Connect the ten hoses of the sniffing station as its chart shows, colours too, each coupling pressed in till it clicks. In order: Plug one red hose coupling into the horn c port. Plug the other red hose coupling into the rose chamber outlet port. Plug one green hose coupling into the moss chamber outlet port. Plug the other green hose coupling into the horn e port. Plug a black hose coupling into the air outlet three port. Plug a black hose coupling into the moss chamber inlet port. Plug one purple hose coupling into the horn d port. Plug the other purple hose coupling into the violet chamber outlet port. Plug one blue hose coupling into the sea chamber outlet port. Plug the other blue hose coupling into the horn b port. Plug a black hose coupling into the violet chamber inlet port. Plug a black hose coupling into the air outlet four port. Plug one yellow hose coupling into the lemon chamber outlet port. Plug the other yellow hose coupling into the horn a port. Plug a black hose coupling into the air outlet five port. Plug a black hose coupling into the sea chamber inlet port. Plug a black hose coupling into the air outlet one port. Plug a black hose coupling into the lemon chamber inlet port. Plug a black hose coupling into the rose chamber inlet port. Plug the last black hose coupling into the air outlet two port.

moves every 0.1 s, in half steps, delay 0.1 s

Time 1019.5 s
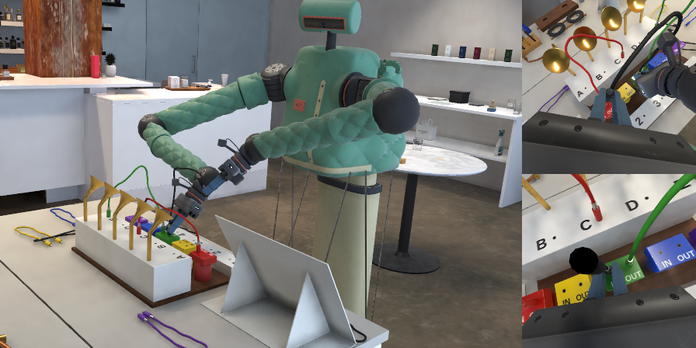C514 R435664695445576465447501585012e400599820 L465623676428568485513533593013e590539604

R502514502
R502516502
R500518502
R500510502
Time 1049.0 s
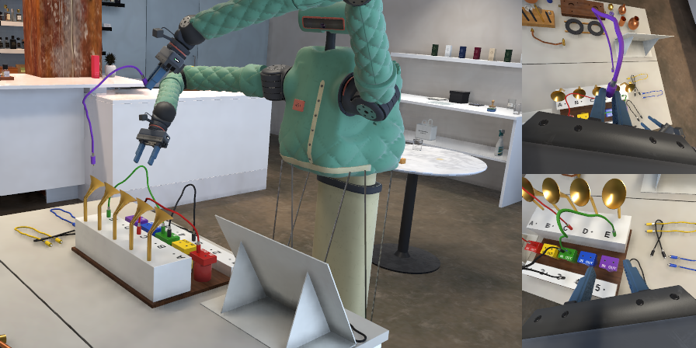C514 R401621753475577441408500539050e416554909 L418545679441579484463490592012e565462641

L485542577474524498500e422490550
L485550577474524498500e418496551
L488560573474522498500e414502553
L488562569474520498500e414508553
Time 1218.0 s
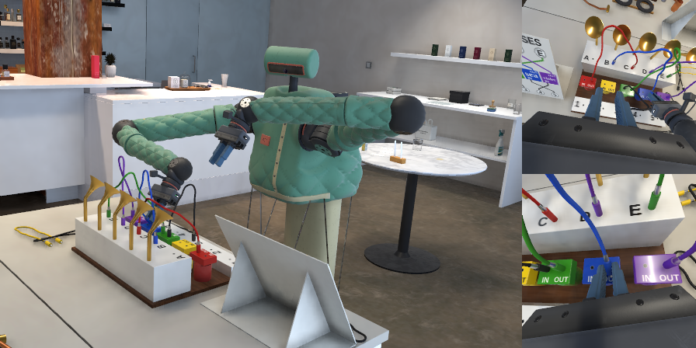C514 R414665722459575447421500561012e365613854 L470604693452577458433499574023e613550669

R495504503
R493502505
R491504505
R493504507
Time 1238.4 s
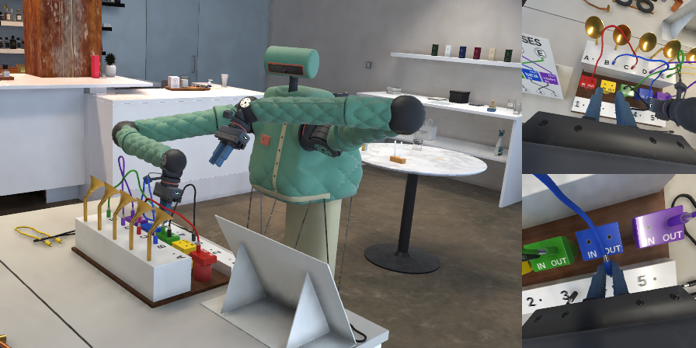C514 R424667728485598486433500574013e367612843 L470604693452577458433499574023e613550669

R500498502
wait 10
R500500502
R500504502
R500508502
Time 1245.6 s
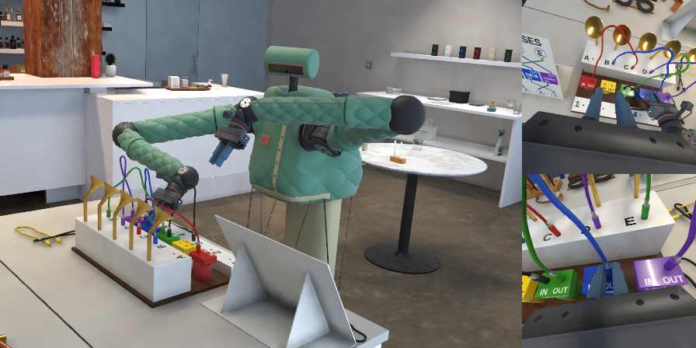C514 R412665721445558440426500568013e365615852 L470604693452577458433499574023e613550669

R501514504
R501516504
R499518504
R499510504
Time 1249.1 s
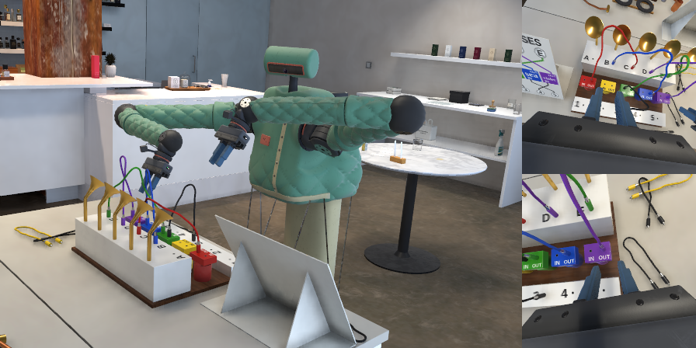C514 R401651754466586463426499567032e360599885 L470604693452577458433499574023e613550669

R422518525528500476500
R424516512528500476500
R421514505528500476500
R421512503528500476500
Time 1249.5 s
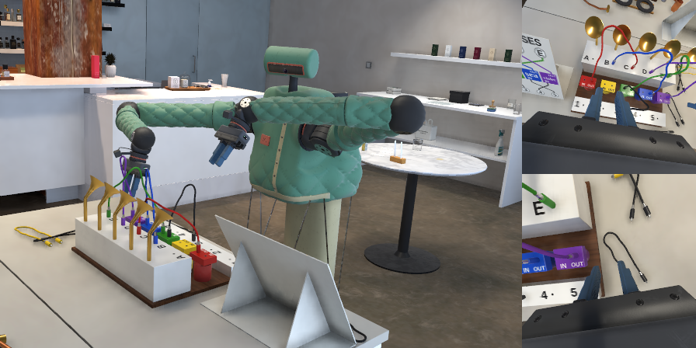C514 R385655759482597481426499567032e360598891 L470604693453577458433499574023e613550669

R419512503525500477500
R419510501527500478500
R419510501527498478500
R419510501525498477500
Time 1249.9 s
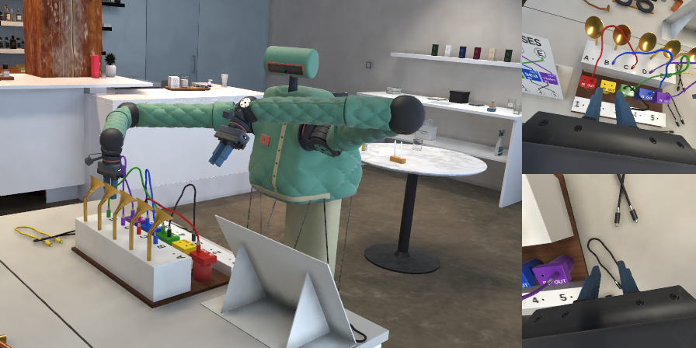C514 R368658760500600501425499566032e360598886 L470604693453577458433499574023e613550669

R419510501525500477500e502504428
R423512501527500478500e505506422
R431516501527500478500e508508416
R445532502523500479500
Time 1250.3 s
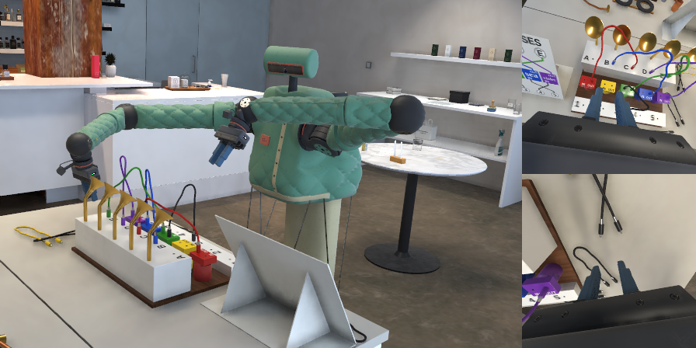C514 R351661759517597520425500566032e360598874 L470604693453577458433499574023e613550669

R457540502521500483500
R473548504516500488500
R487548504511500493500
R495538505
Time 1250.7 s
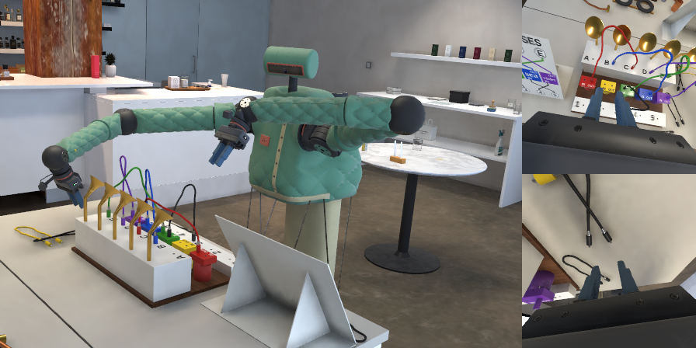C514 R342669759530589534425500566032e362602862 L470604693453577458433499574023e613551670

R499526504
R500510502500498500500
hold
hold
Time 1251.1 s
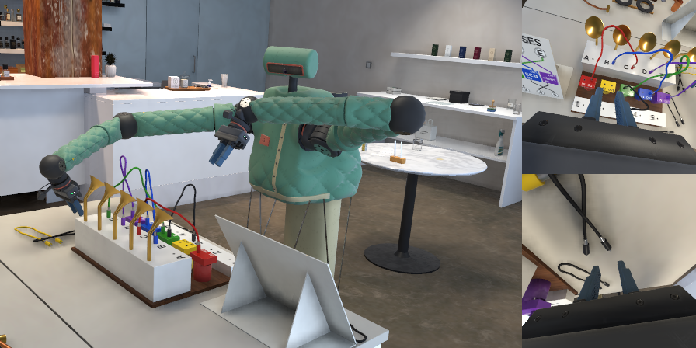C514 R341675759531588536425500566032e362605860 L470604693452577458433499574023e613551670

R502498502
hold
hold
R502506502
R502516502
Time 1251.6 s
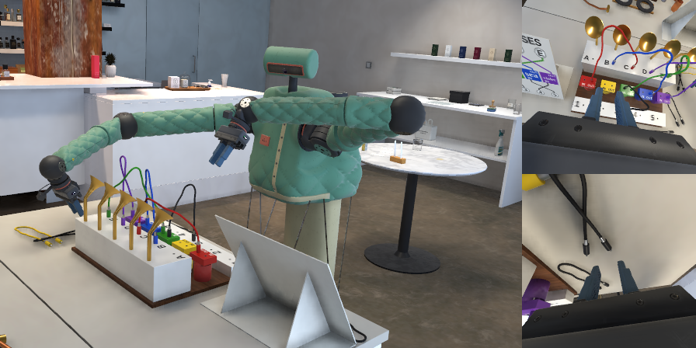C514 R341676759531588536424500565032e363605860 L470604693452577458433499574023e613551670

R501532504
R501542504498500500500
R501548504
R499544504
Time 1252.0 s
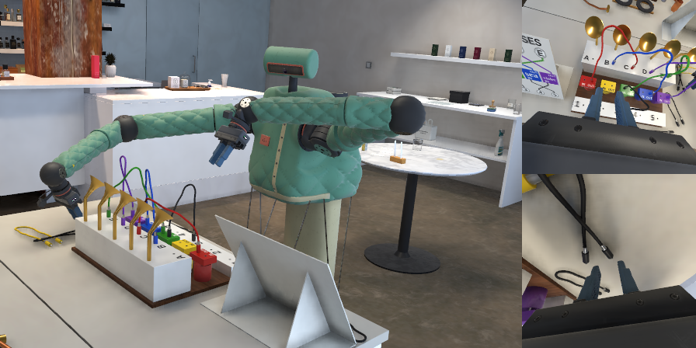C514 R342683760531588536424500565032e363608859 L470604693452577458433499574023e613551670

R499534504
R502526502
R502516502
R502508502
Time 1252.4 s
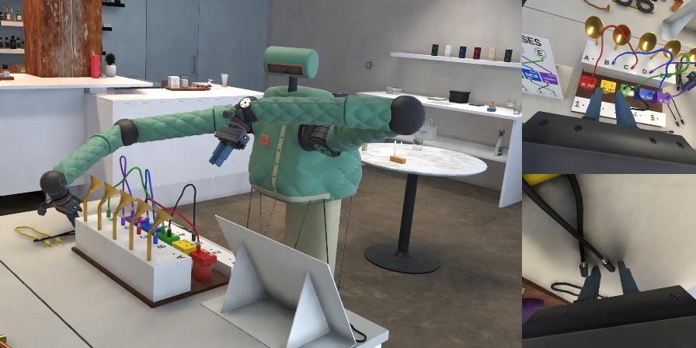C514 R342690760531588535424500565032e364612859 L470604693452577458433499574023e613551670

R499502504
R500500502500500502468
R500498502
hold
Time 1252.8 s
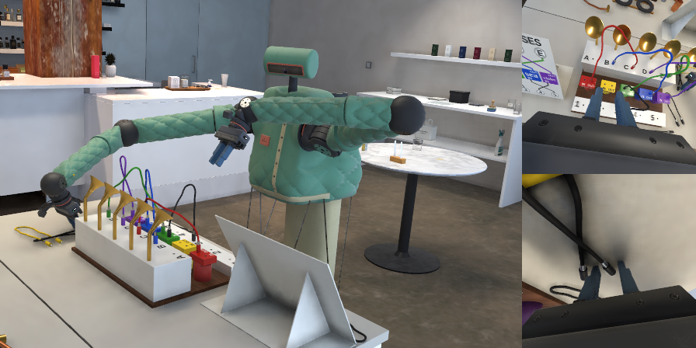C514 R341691760530588535424500565023e364613858 L470604693452577458433499574023e613551670

hold
hold
hold
hold
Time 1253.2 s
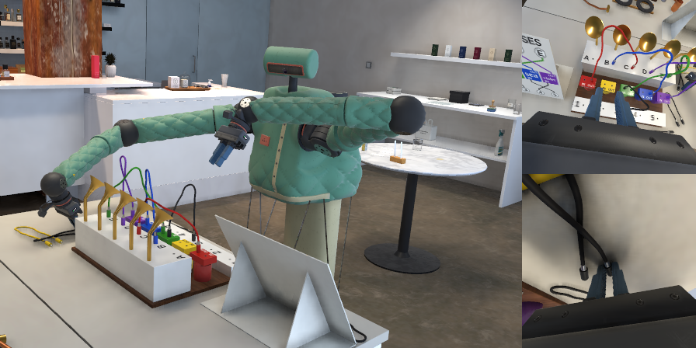C514 R342691760530589535424500565012e364613858 L470604693452577458433499574023e613551670

hold
R502492502
R502486502
R500476502
R500468502
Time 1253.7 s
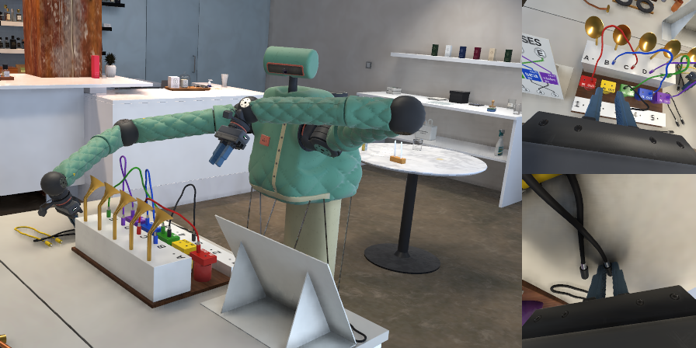C514 R342690760530589535424500565012e364612859 L470604693452577458433499574023e613551670

R498456500
R496446497
R495434495
R495424493e501468478
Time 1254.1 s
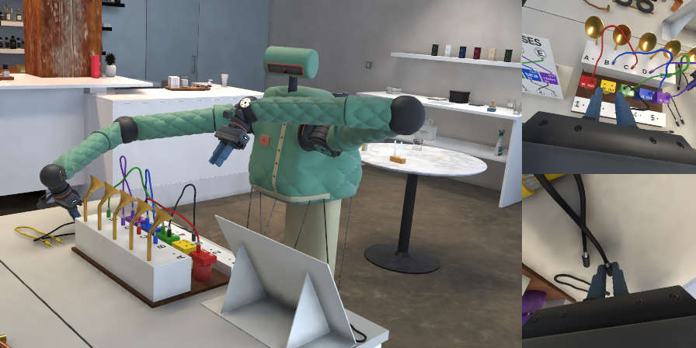C514 R341682759530589535424500565012e363609859 L470604693452577458433499574023e613551670

R493414491
R493408489e502446470
R492404487e504438468
R490394484e506424460 Le490498497
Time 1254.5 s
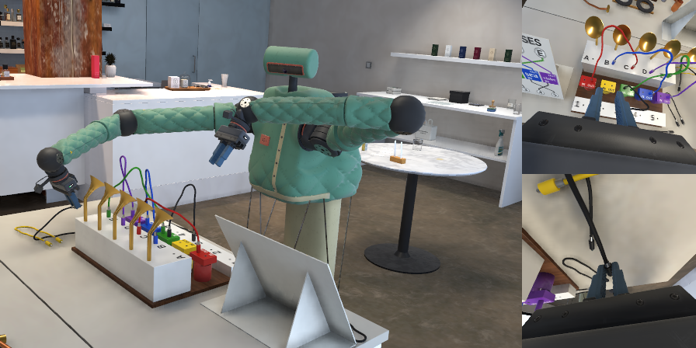C514 R340666757530589535424500565012e362600858 L470604693453577458433499574023e613550670

R490394486e508428457
R488394486e511436461
R488396484e515432454
R488398484e517436452
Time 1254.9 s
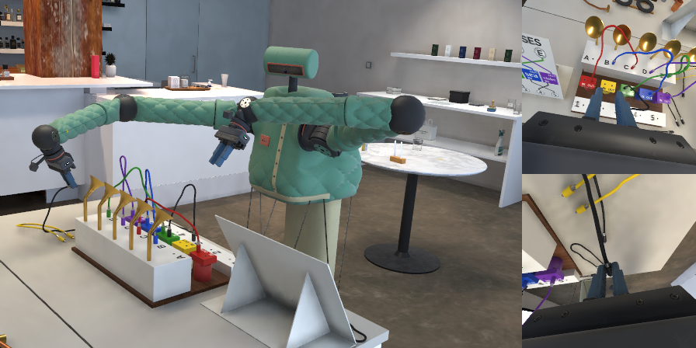C514 R337645754530588535424500565012e363584854 L470604693452577458433499574023e613550670

R490398486e518446456
R488396484e523440451
R488400486e524446447
R490402486e525452449
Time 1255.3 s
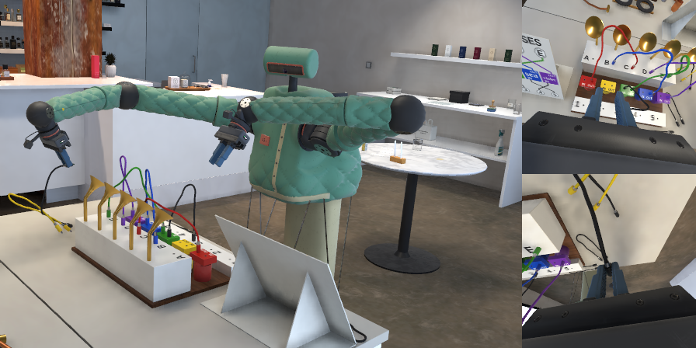C514 R335625750530588535424500565012e366569849 L470604693453577458433499574023e613550670

R491412489e526456445
R489414488e532444442
R493428491e534446442
R495438493e534454446
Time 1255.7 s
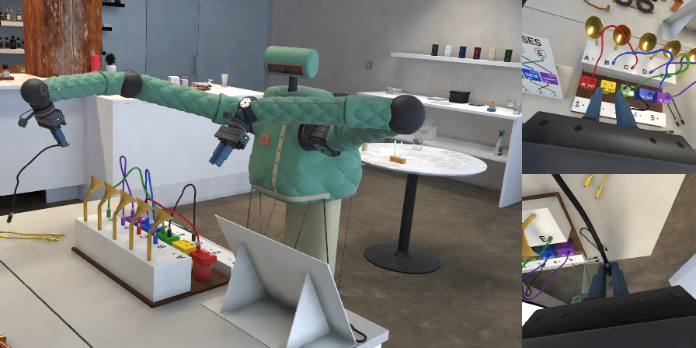C514 R332606746530588535424500565012e371556843 L470604693453577458433499574023e613550670

R495448495e532466448
R494458497e527478453
R496474501e520492460
R500482502e515498464
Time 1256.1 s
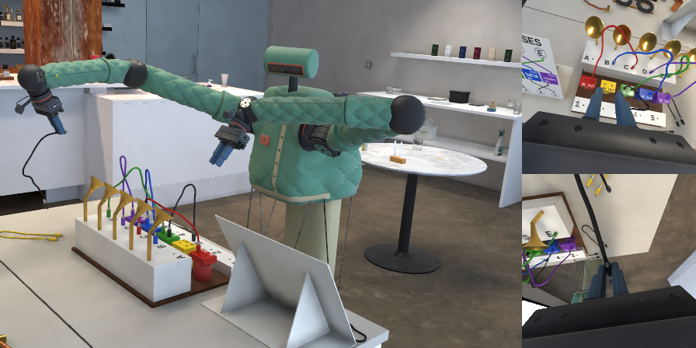C514 R331596744530588535424500565012e376546838 L471604693452577458433499574023e613550670

hold
R499494504
hold
hold
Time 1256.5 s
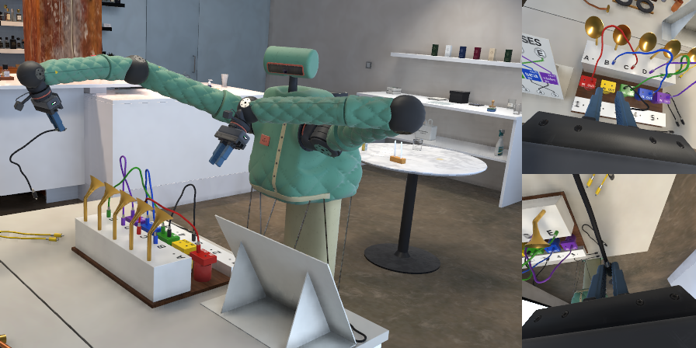C514 R331594744530588536424500565012e378543836 L470604693452577458433499574023e613550670

hold
hold
R501498504
hold
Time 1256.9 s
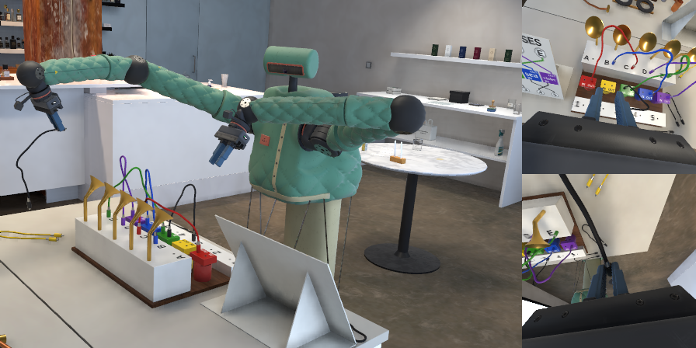C514 R331594744530588536424500565012e378543836 L470604693452577458433499574023e613550670

hold
hold
hold
hold
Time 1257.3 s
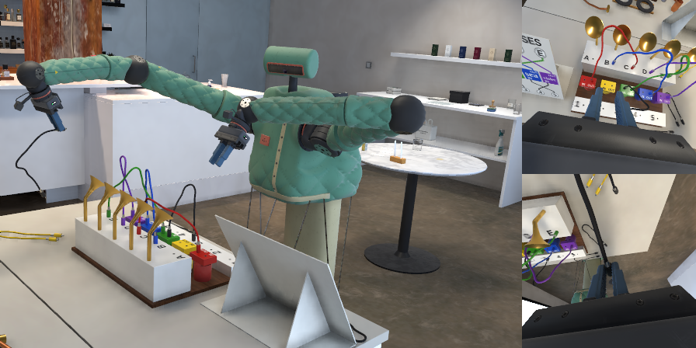C514 R331594744530588536424500565012e378543836 L470604693452577458433499574023e613550670

hold
hold
hold
hold
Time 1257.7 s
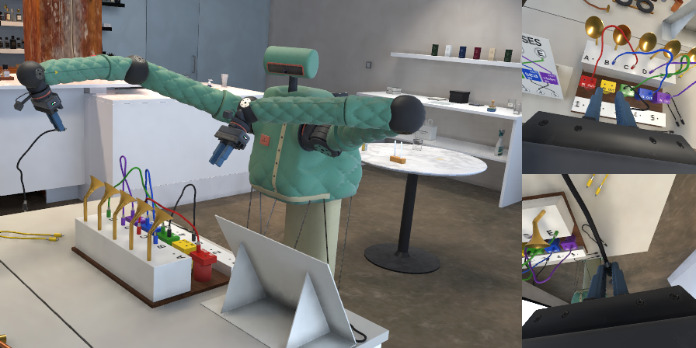C514 R331594744530588536424500565012e378543836 L470604693452577458433499574023e613550670

hold
hold
hold
hold
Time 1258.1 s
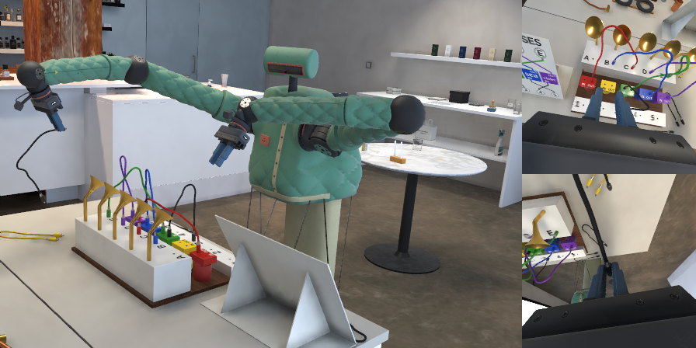C514 R331594744530588536424500565012e378543836 L470604693452577458433499574023e613550670

hold
hold
hold
hold
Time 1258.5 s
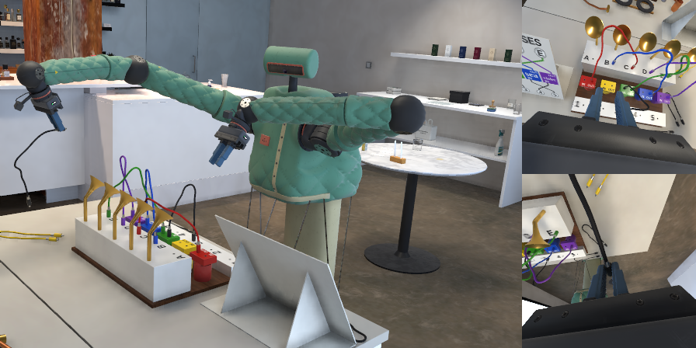C514 R331594744530588536424500565012e378543836 L470604693452577458433499574023e613550670

hold
hold
hold
hold
